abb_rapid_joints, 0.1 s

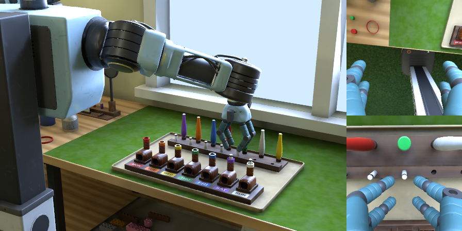R joints 58 52 -71 78 -108 80 -60, 518 -336 848, -1 0 -100, -10 -100 0, 27, tips 19 -22 131, 19 22 131, -19 21 131, -19 -21 131. L joints 94 62 -76 136 -75 101 -14, 323 181 1087, 0 0 -100, 0 -100 0, 112, tips 19 66 131, 19 -66 131, -19 -66 131, -19 66 131. Torso joints 738. Base. Camera -828 -816 1439, 84 43 -33, 46 -89 -1
T_ROB_R: MoveAbsJ [57.8,51.9,-70.8,78.3,-107.7,80.0,-59.6], vmax, fine, tool0;
T_ROB_R: g_MoveTo 27.4;
T_ROB_R: Set_thumb [18.6,-21.8,131.1];
T_ROB_R: Set_index [18.6,21.8,131.2];
T_ROB_R: Set_middle [-18.6,20.7,130.6];
T_ROB_R: Set_ring [-18.6,-21.3,130.9];
T_ROB_L: MoveAbsJ [94.4,61.6,-75.9,136.4,-75.5,100.7,-13.5], vmax, fine, tool0;
T_ROB_L: g_MoveTo 111.7;
T_ROB_L: Set_thumb [18.6,66.1,131.0];
T_ROB_L: Set_index [18.6,-66.1,131.1];
T_ROB_L: Set_middle [-18.6,-66.1,131.1];
T_ROB_L: Set_ring [-18.6,66.1,131.0];
Set_torso [738.0];
Set_base [0.0,0.0,0.0];

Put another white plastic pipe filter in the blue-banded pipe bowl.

T_ROB_R: MoveAbsJ [57.5,51.8,-70.9,78.1,-108.1,79.2,-59.6], vmax, fine, tool0;
T_ROB_R: g_MoveTo 26.0;
T_ROB_R: Set_thumb [18.6,-19.3,131.1];
T_ROB_R: Set_index [18.6,19.4,131.2];
T_ROB_R: Set_middle [-18.6,18.9,130.7];
T_ROB_R: Set_ring [-18.6,-18.9,130.9];
T_ROB_L: MoveAbsJ [94.3,61.5,-75.9,136.3,-75.5,100.8,-13.6], vmax, fine, tool0;
